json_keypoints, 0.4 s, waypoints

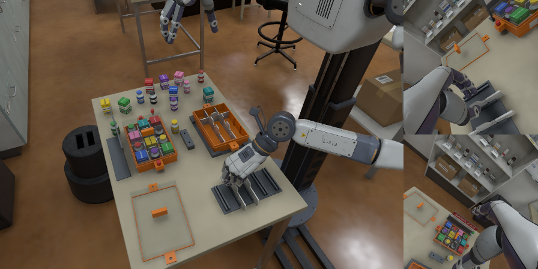R 520 11 461, 0 0 -100, 100 0 0, 96, tips 15 -12 123, 21 106 124, 4 106 125, -13 107 122, -28 104 102. L 471 198 78, 0 0 -100, -100 6 0, 20, tips 16 -29 124, 24 -64 125, 6 -65 125, -10 -40 66, -22 -39 60. Base. Camera 769 579 761, -30 -62 -72, -90 43 0
{"right": {"points": [520.2, 11.2, 581.3, 462.2, 11.2, 461.3, 578.2, 11.3, 461.3], "thumb": [14.9, -12.0, 123.1], "index": [21.1, 105.6, 124.2], "middle": [3.9, 106.3, 125.3], "ring": [-12.5, 106.7, 121.6], "little": [-28.1, 104.4, 102.2]}, "left": {"points": [470.8, 199.0, 197.7, 450.9, 199.6, 77.7, 491.0, 197.3, 77.8], "thumb": [15.5, -29.1, 124.2], "index": [23.9, -64.0, 125.1], "middle": [6.5, -64.6, 125.3], "ring": [-9.9, -39.7, 66.4], "little": [-21.7, -39.0, 59.9]}, "base": [0.0, 0.0, 0.000]}

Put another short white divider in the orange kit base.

{"right": {"points": [520.4, 11.3, 581.3, 462.4, 11.3, 461.3, 578.4, 11.3, 461.4]}, "left": {"points": [474.5, 210.6, 190.9, 454.4, 211.8, 70.9, 494.6, 209.6, 70.9], "thumb": [15.5, -29.2, 124.2], "index": [24.0, -65.1, 126.1], "middle": [7.8, -66.0, 125.1], "ring": [-9.9, -39.7, 66.5], "little": [-21.5, -39.0, 59.9]}, "base": [0.0, -0.3, 0.000]}
